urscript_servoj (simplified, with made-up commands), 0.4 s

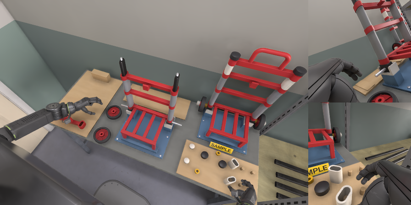R joints -14 65 -24 81 -9 -9 131, 428 -495 85, 41 39 -83, 69 -72 0, 54, tips 13 6 104, 20 72 105, 5 72 105, -8 34 56, -18 33 50. L joints -14 42 -9 86 139 -28 -90, 445 288 116, 40 -49 -77, -80 23 -56, 60, tips 13 -3 104, 19 -75 105, 5 -76 105, -8 -34 55, -18 -33 50. Torso joints 821. Base. Camera 162 -223 890, 50 27 -83, 47 -88 0
right: servoj([-0.2434, 1.1331, -0.4178, 1.4196, -0.1532, -0.1617, 2.2792])
right: rq_move(85)
right: set_thumb([0.013, 0.006, 0.104])
right: set_index([0.020, 0.072, 0.105])
right: set_middle([0.005, 0.072, 0.105])
right: set_ring([-0.008, 0.034, 0.056])
right: set_little([-0.018, 0.033, 0.050])
left: servoj([-0.2430, 0.7246, -0.1602, 1.5015, 2.4266, -0.4919, -1.5753])
left: rq_move(65)
left: set_thumb([0.013, -0.003, 0.104])
left: set_index([0.019, -0.075, 0.105])
left: set_middle([0.005, -0.076, 0.105])
left: set_ring([-0.008, -0.034, 0.055])
left: set_little([-0.018, -0.033, 0.050])
set_torso([0.821])
set_base([0.000, 0.000, 0.0000])

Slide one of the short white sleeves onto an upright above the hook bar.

right: servoj([-0.2338, 1.1313, -0.4277, 1.4225, -0.1500, -0.1703, 2.2754])
right: rq_move(83)
right: set_ring([-0.009, 0.034, 0.056])
left: rq_move(63)
left: set_thumb([0.012, -0.002, 0.104])
left: set_index([0.019, -0.076, 0.105])
left: set_ring([-0.008, -0.034, 0.056])
left: set_little([-0.018, -0.033, 0.049])
set_base([0.000, 0.000, 0.0001])
